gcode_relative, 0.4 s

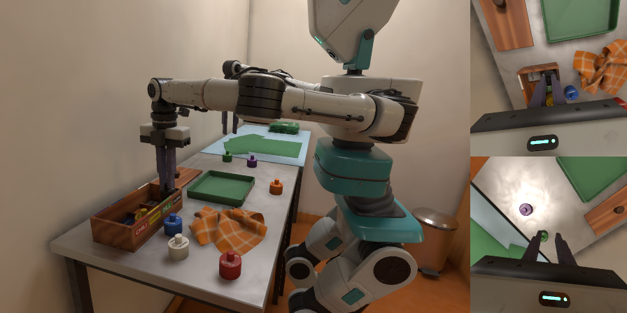R 476 -226 158, 0 0 -100, 84 54 0, 35. L 585 207 89, 0 0 -100, -98 18 0, 15. Base. Camera 310 847 396, 12 -94 -31, -99 -14 4

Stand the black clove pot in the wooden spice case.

T2 G91 G1 X-0.1 Y-0.2 Z-25.3 A0.0 B0.0 C0.0 S0.4
